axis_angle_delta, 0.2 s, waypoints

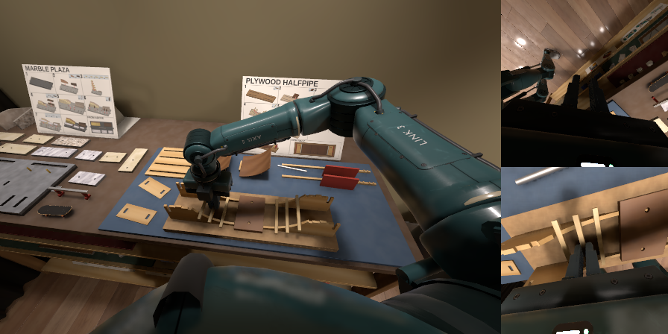R 425 1 928, 0 0 -100, -38 -92 0, 7. L 303 444 1012, 0 0 -100, 98 19 0, 18. Base. Head -15 45. Camera 108 -21 1378, 68 -19 -71, -26 -96 0

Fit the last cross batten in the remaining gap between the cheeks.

right position: 0.0 0.0 -0.6; rotation: -0.52 0.11 0.84 0.8; gripper: 0.0
left position: 0.0 0.0 0.0
base: 0.0 0.0 0.0
head: 0.2 0.0
